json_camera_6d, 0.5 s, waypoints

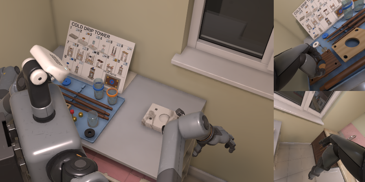R 250 194 1262, -3 69 72, 92 -27 30, 96, tips 17 -13 122, 29 106 123, 6 107 125, -18 107 121. L -594 4 1978, -2 69 72, -48 62 -62, 33, tips 17 -22 124, 26 -72 124, 6 -72 125, -13 -40 67. Base. Camera 2315, 3 -69 -72
{"right": {"position": [0.250, 0.194, 1.262], "rotation": [-0.402, -0.671, 0.623, 0.915, -0.269, 0.300], "gripper": 0.096, "thumb": [0.017, -0.013, 0.122], "index": [0.029, 0.106, 0.123], "middle": [0.006, 0.107, 0.125], "ring": [-0.018, 0.107, 0.121]}, "left": {"position": [-0.594, 0.004, 1.978], "rotation": [0.876, 0.359, -0.320, -0.481, 0.623, -0.617], "gripper": 0.033, "thumb": [0.017, -0.022, 0.124], "index": [0.026, -0.072, 0.124], "middle": [0.006, -0.072, 0.125], "ring": [-0.013, -0.040, 0.067]}, "base": [0.000, 0.000, 0.000]}

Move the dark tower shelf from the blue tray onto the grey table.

{"right": {"position": [0.251, 0.194, 1.262], "rotation": [-0.401, -0.671, 0.624, 0.915, -0.269, 0.300], "gripper": 0.096, "thumb": [0.017, -0.013, 0.122], "index": [0.029, 0.106, 0.124], "middle": [0.006, 0.107, 0.125], "ring": [-0.018, 0.107, 0.121]}, "left": {"position": [-0.620, 0.021, 1.993], "rotation": [0.893, 0.345, -0.289, -0.449, 0.633, -0.631], "gripper": 0.034, "thumb": [0.017, -0.022, 0.124], "index": [0.026, -0.072, 0.124], "middle": [0.006, -0.072, 0.124], "ring": [-0.013, -0.040, 0.067]}, "base": [0.000, 0.000, 0.000]}
